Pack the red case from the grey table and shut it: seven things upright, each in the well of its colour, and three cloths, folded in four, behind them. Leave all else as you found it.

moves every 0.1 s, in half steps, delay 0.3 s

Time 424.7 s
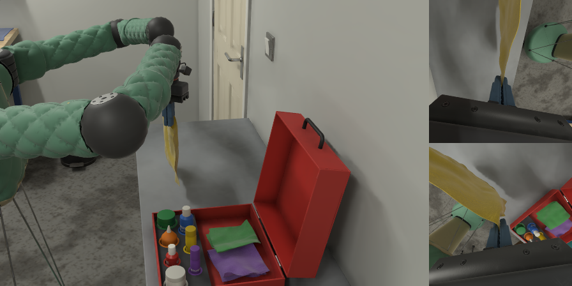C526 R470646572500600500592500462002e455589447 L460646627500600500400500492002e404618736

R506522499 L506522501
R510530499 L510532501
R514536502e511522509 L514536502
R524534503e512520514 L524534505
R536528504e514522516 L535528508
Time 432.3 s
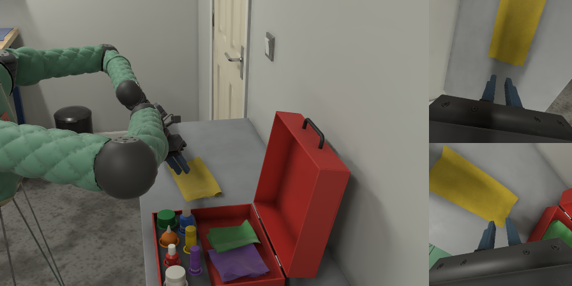C526 R480686575546588511580464453026e459610446 L463688632555583503422553468020e386647746

R507492525502526518507 L503482525482510514505
R509494529502528516500 L503482525482512514500
R509496527502528516507 L501482522482512514506
R509496527502528516500 L501480522482512514500
R509494527502528516507 L503480523482512514505
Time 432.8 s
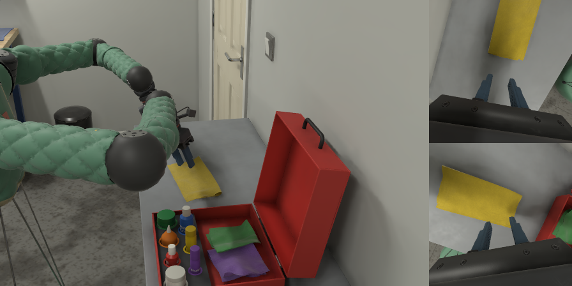C526 R482684581532595506572480434039e463610453 L464684639544589487413537467035e375643752

R509496527502528514500 L503480523482512514500
R509494527502528514506e515510538 L501482522482512516506
R509494527502528516500e515508542 L501478524480512514500
R509494527502528516507e514508538 L501478524482512514504
R507496527502526516500 L501480522482512514500
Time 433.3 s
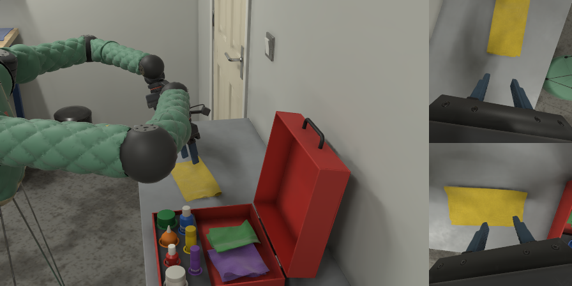C526 R485684589518598501554490417059e467611463 L465680646529590468406520472052e366640757

R507496525502524514503 L502482518484510512503
R506494521503520512500 L500486516487508510500
R504494515501516508500 L499488512491508509500
R503496508502512504500 L499490508493506505500
R500498504502506504500 L500492504
